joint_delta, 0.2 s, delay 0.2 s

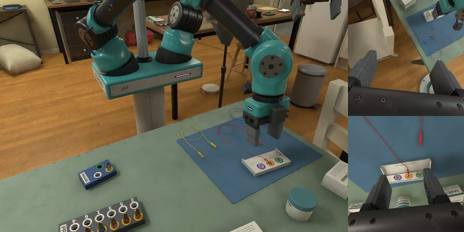R joints -23 62 74 -30 49 -133, 754 20 869, 13 -1 -99, 8 100 0, 58. L joints 0 13 107 8 26 132, 609 307 1110, 56 -34 -76, -57 -82 -5, 94. Camera 1084 -400 1251, -75 38 -55, 46 89 -2

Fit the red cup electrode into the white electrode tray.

R494438659272359721503 L500500500499499501500
